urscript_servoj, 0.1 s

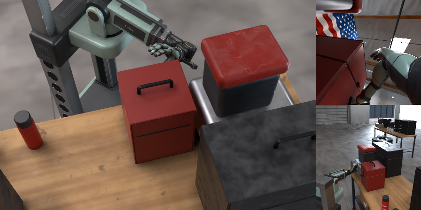R joints -2 75 6 6 -122 -109 95, 421 -192 1150, -20 -98 -3, -1 -3 100, 96, tips 15 -24 116, 21 118 117, 4 118 118, -12 119 114. Torso joints 643. Camera 1028 -1119 2487, -31 48 -82, 86 52 -2
servoj([-0.0309, 1.3106, 0.006, 0.006, -2.1361, -1.9081, 1.6603])
rq_move(0)
set_thumb([0.015, -0.024, 0.116])
set_index([0.021, 0.118, 0.117])
set_middle([0.004, 0.118, 0.118])
set_ring([-0.012, 0.119, 0.114])
set_torso([0.643])

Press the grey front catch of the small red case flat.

servoj([-0.0303, 1.2846, 0.007, 0.007, -2.1280, -1.9252, 1.6818])
set_thumb([0.015, -0.019, 0.119])
set_index([0.021, 0.114, 0.119])
set_middle([0.004, 0.115, 0.120])
set_ring([-0.012, 0.116, 0.116])
